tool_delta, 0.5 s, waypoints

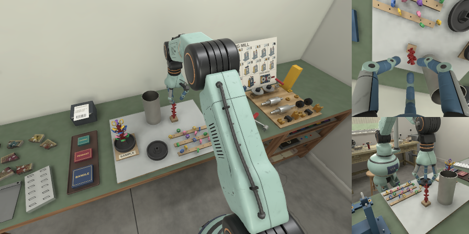R -5 559 659, 1 100 -1, -99 1 -12, 39, tips 0 -33 147, 22 12 146, -22 12 146. Base. Camera 736, 0 73 69, 100 0 0

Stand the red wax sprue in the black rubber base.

R498501503500500500501t500504500i503501501m497501501 B500499500
